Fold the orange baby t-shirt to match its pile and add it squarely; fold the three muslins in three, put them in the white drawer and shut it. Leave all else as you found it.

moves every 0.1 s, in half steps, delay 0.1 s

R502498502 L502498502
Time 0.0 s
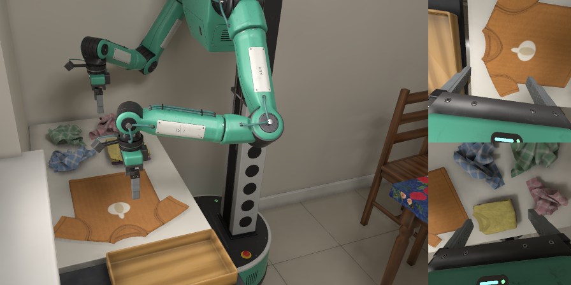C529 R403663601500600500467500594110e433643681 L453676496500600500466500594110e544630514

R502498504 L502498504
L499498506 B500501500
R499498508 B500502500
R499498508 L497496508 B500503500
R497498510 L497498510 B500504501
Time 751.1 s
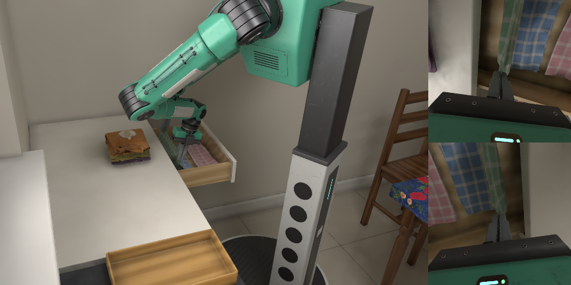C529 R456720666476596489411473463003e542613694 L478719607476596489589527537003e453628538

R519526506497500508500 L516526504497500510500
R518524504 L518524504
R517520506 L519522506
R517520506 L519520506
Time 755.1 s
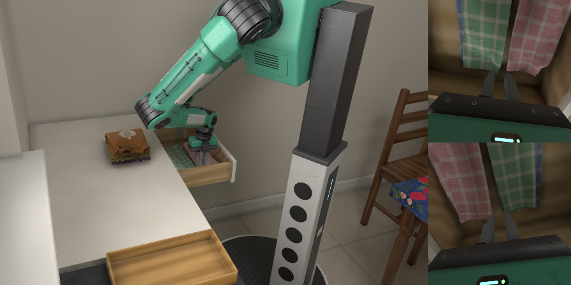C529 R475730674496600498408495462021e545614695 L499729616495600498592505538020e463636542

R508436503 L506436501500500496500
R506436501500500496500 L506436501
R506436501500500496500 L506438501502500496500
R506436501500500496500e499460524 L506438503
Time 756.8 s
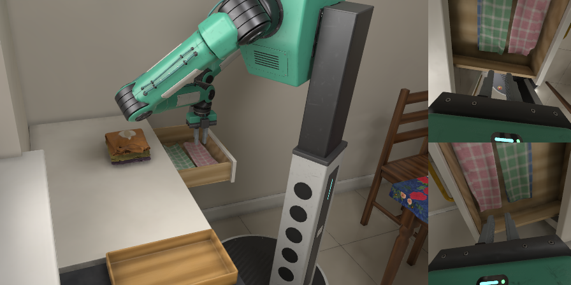C529 R490707672479598501408481465021e562601714 L497700610500600500592500539028e451626533

R565504479498506534500 L480476461
R567504480498506534500 L478476461
R569506480498506534500 L479476457500500500506
R569512480500506536500 L479474451e479470455
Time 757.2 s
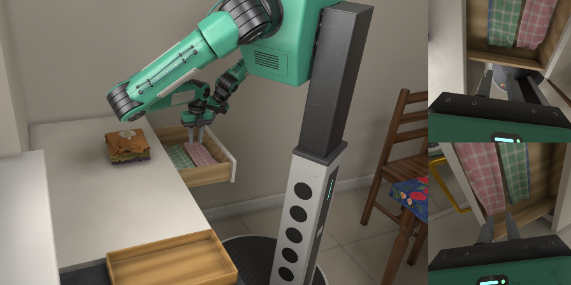C529 R504708668457590501414459470024e585607716 L493696602500600500592500539034e448622524

R571516482500506536503 L478474447500500500504
R571518482500506536500 L476476447
R569518482500506536500 L478476449500500500504
R571518482500506536500 L478476449
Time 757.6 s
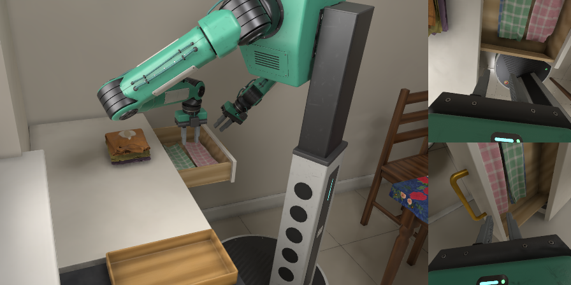C529 R519711664435576503426438473027e610616711 L488690591500600500592500539042e444616513

R562526487500506532500 L478478451500500500504
R546542489499504524500e554532450 L478480451
R529556491500502518500e523536456 L479482453498500500504
R521560494500502514500 L479482453
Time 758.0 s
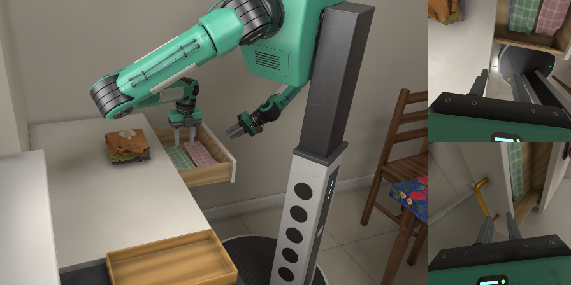C529 R530719662422562505439425476027e629623700 L483686581500600500592500539050e442609502

R519548494501502510500 L484486464
L492492481
R504504498500500502500
R500498500
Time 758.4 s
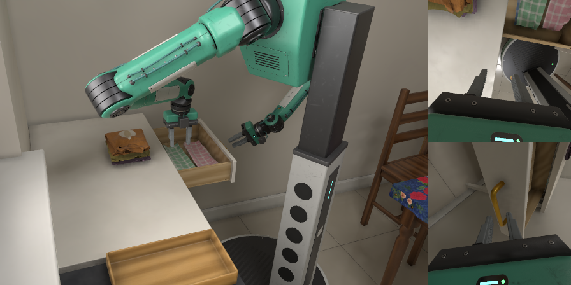C529 R533727661418557506443421476027e630628693 L480684575500600500592500539050e442605494

hold
hold
R490508501
R479518506
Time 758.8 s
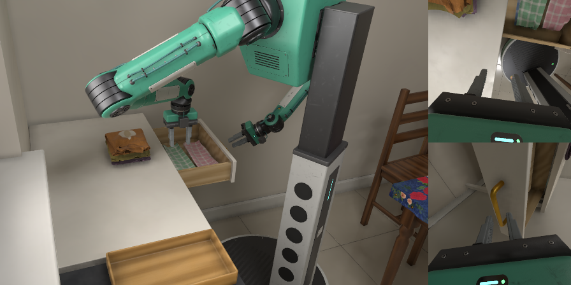C529 R533727661418557506443421476027e630628693 L480684575500600499592500539050e442605494

R473520507
R475520507
R475518503
R478516501
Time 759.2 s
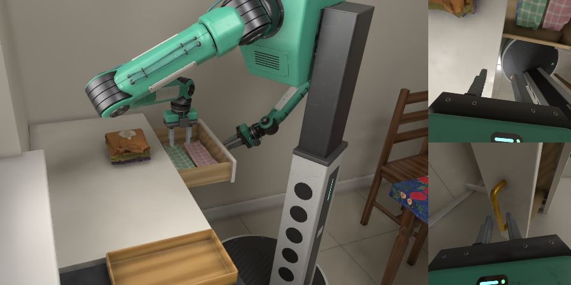C529 R527732662418557506443421476027e626632691 L480684575500600499592500539050e442605494

R478514501
R480514502
R486508500
hold
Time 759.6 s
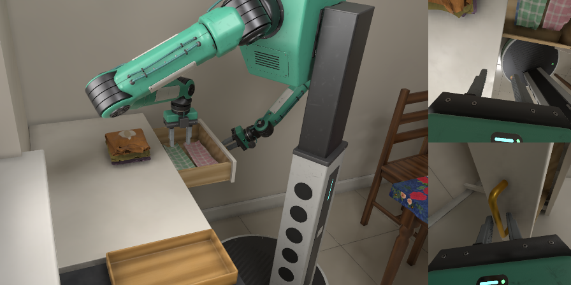C529 R522735663418557506443421476027e622635689 L480684575500600499592500538050e442605494

hold
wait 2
R502498498502500500493
hold
R502500498500500500493
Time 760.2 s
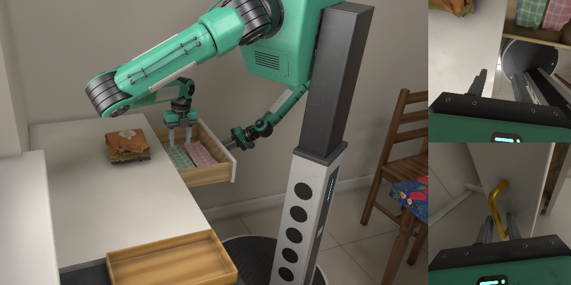C529 R522735663418557506443421476020e622635689 L480684575500600499592500539050e442605494

hold
R500498498500500500495
hold
hold
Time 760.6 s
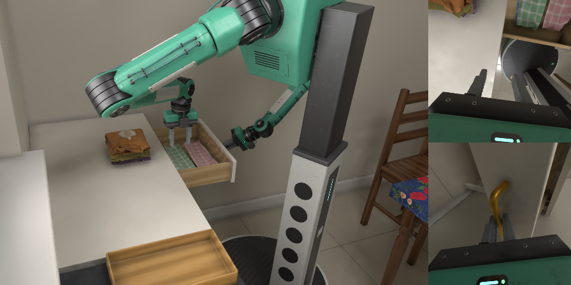C529 R523735663418557506443422476012e622635689 L480684575500600499592500539050e442605494

hold
R496496498498500500496
R491496495
R483496492
R473496487
R462496483498500502500
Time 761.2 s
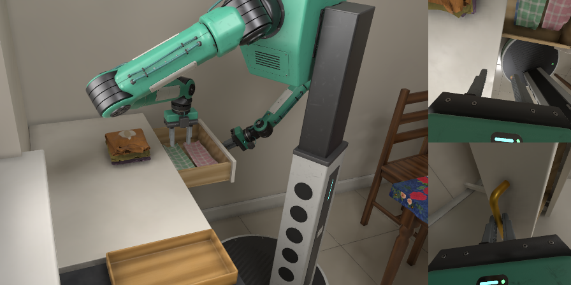C529 R522735663419558506443422475012e621635689 L480684576500600499592501538050e442605494

R454496479
R448496478
R444496475
R441496475
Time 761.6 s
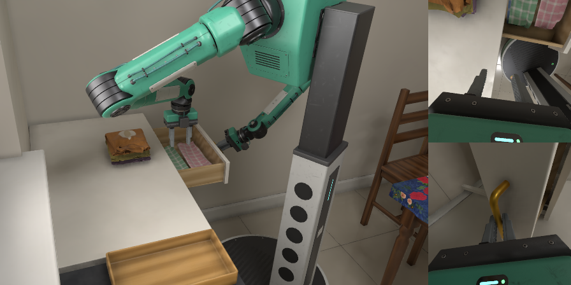C529 R514735659418558506443422475012e617638687 L480684575500600499592500539050e442605494

R439494473
R437494472
R435494472
R437494474
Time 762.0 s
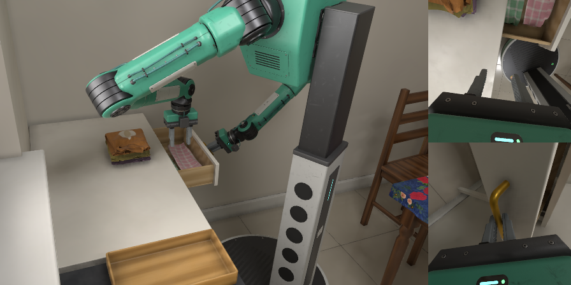C529 R503735655419558506443422475012e610642684 L480684575500600499592500539050e442605494

R437494474
R437494474
R437494474
R437494474
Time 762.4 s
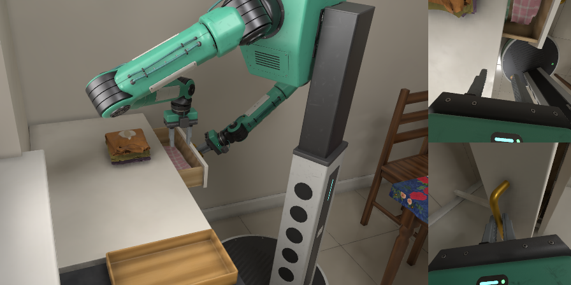C529 R492735650419558506443422475012e601645680 L480684575500600499592500538050e442605494

R437492474
R439492475
R438492477
R440492477
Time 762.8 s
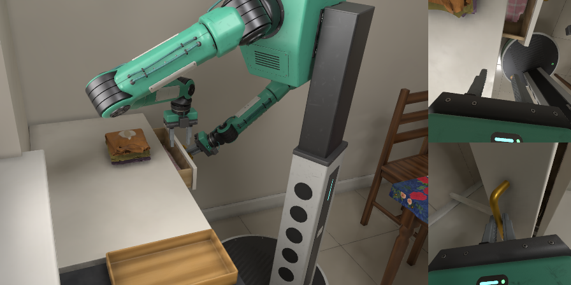C529 R482736645419558506443422475012e592647676 L480684575500600499592500538050e442605494

R444492479
R446492480
R450492482
R455492485
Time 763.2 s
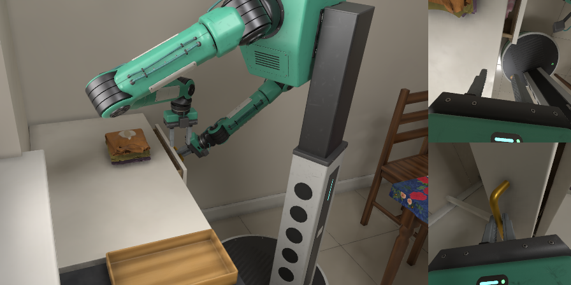C529 R472736641419558506443422475012e584649672 L480684575500600499592500539050e442605494

R459492487
R465492488
R469492490
R477492493
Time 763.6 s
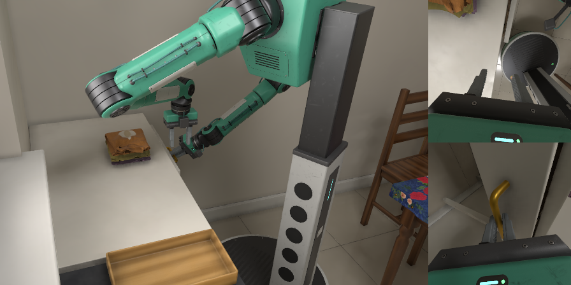C529 R466736639419558506443422476012e578649668 L480684575500600499592500539050e442605494

hold
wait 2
R486490498500502502500
R482490496
R478490495
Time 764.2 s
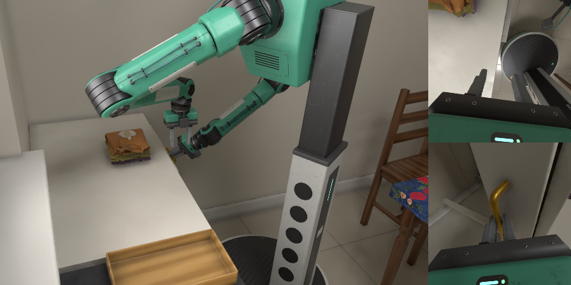C529 R465736638419558506443422475012e577649668 L480684575500600499592500539050e442605494

R476490495
R476490495
R476490495
R476490495
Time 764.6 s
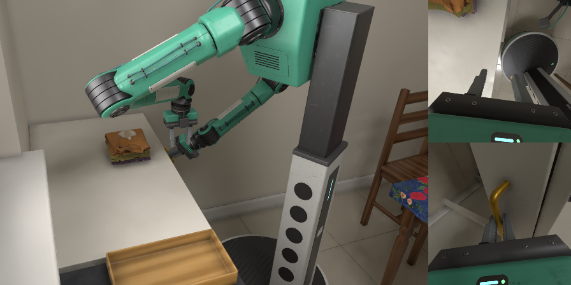C529 R463736637419558506442422475012e575649666 L480684575500600499592500539050e442605494

R476490495
R478490495
R478490495
R480490496
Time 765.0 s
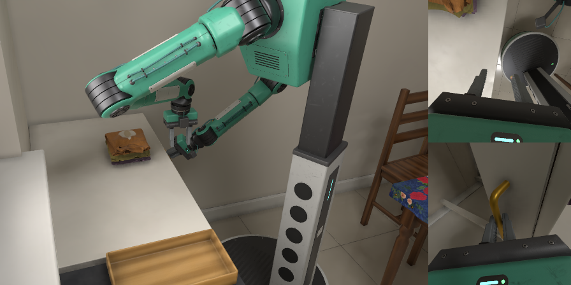C529 R461736636419558506442422475012e573649665 L480684575500600499592500539050e442605494

R480490496
R482490498
R482490498
R482490498
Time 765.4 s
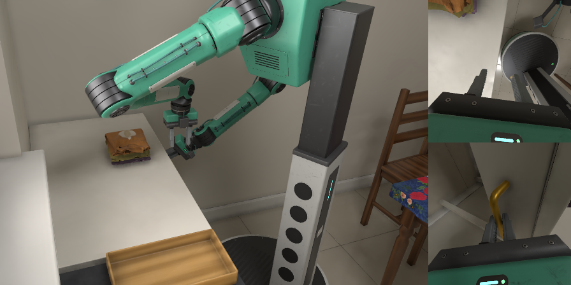C529 R459736636419558506442422475012e571649664 L480684575500600499592500539050e442605494

R480490496
R480490496
R478490495
R476490495
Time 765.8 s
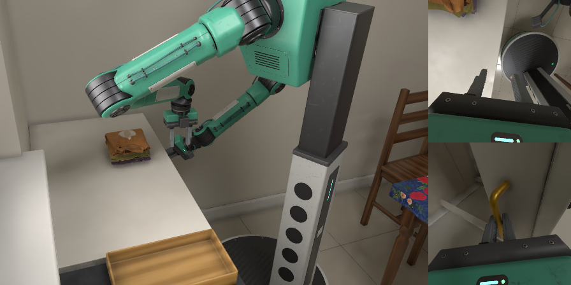C529 R458736635419558506442422475012e571649663 L480684575500600499592500538050e442605494

R474490495
R500500500500500500500
hold
hold
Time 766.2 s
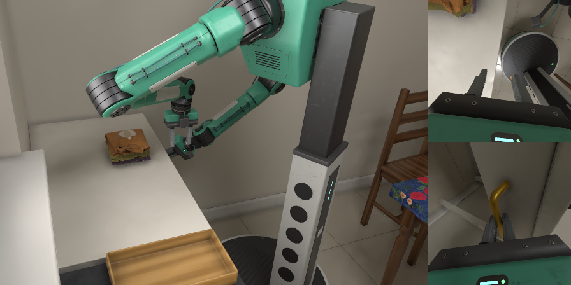C529 R458736635419558507442422475012e571649663 L480684575500600499592500538050e442605494

hold
hold
hold
R502498500
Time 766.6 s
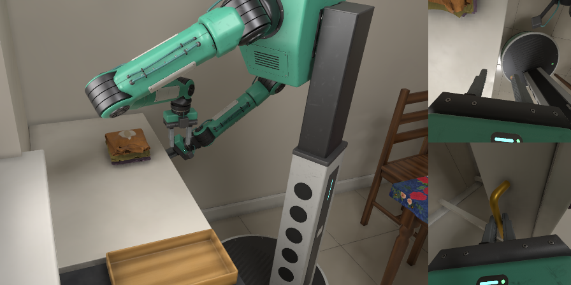C529 R458736635419558507442422475012e571649663 L480684575500600499592500539050e442605494

hold
hold
hold
R502498500500500500516
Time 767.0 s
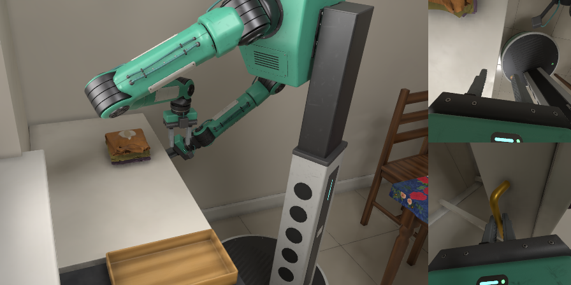C529 R458736635419558507442422475012e571649663 L480684575500600499592500539050e442605494

hold
hold
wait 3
R506496501
R518488498
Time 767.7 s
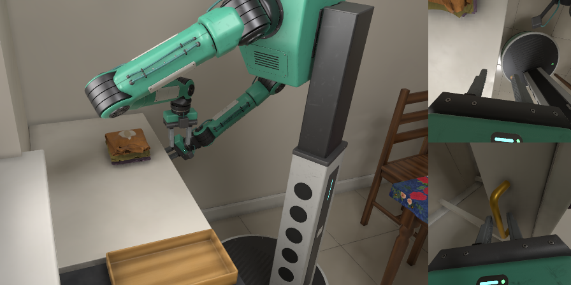C529 R458736635419558507442422475028e571649663 L480684575500600499592500539050e442605494

R529482497
R530478498
R530476499
R530478498
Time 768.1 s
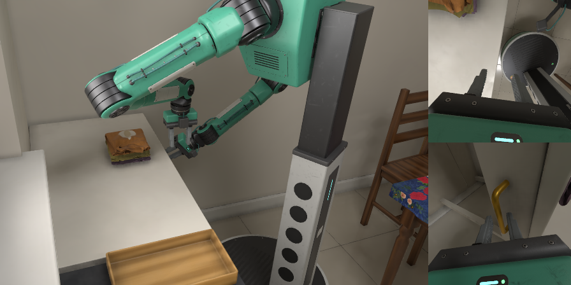C529 R463733635419558507442422475028e575649667 L480684575500600499592500539050e442605494

R534474500500500500514
R546460501
R556448501498500502522
R562446501
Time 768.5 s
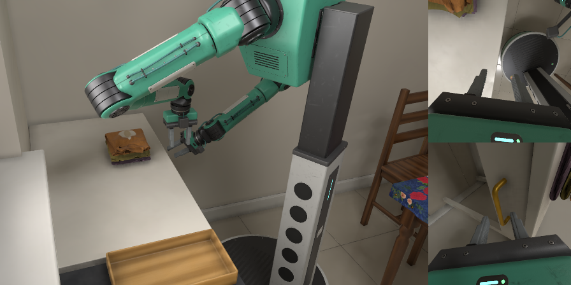C529 R470727635419559507442423475042e582648673 L480684575500600499592500539050e442605494

R562446501500500500514
R560444501e545478542
R550452500e536480534
R528474501
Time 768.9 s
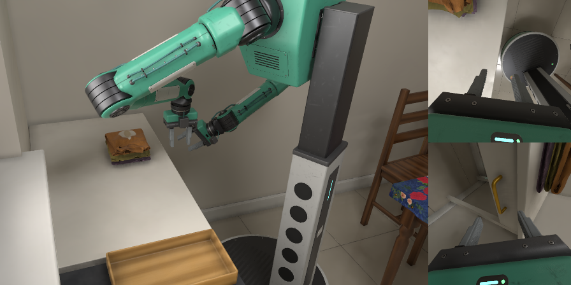C529 R483715635419559506442423475070e594644682 L480684575500600499592500539050e442605494

R510492499
hold
hold
hold
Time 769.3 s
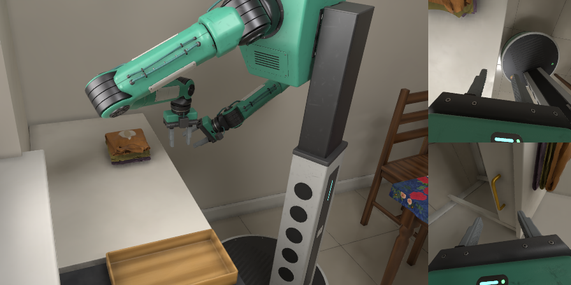C529 R486712635419559506442422475070e596643684 L480684575500600499592500539050e442605494

hold
hold
hold
hold
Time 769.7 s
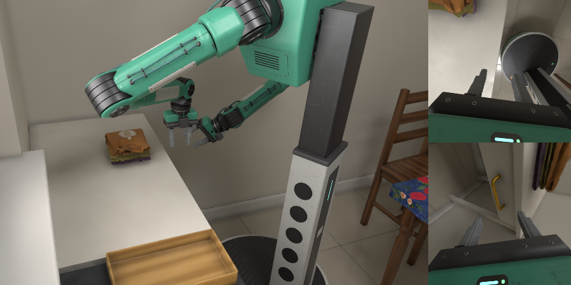C529 R486712635419558506442422475070e596643684 L480684575500600499592500539050e442605494

hold
hold
hold
hold
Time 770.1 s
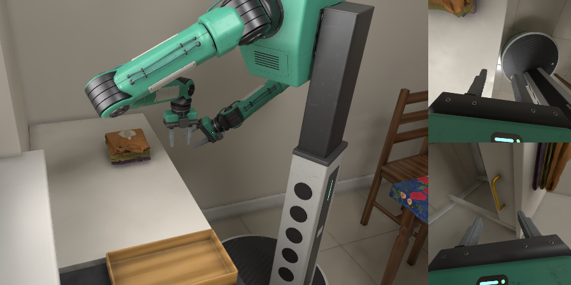C529 R486712635419558506442422475070e596643684 L480684575500600499592500538050e442605494

done
